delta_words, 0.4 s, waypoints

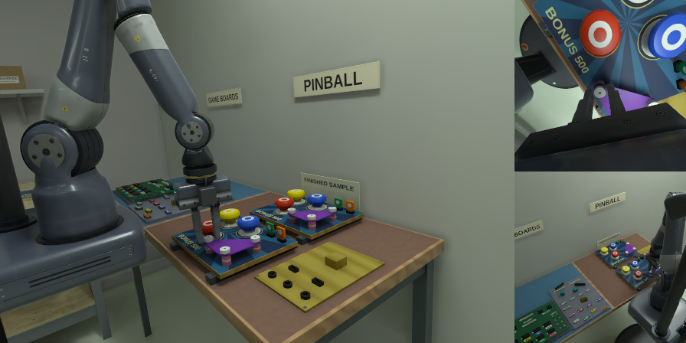R -129 260 623, 0 100 0, 91 0 42, 27. Base. Camera 312, -2 21 98, 100 9 0

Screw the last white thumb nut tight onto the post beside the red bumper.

R left 1 up 1 ccw 48 close 27 B500500500
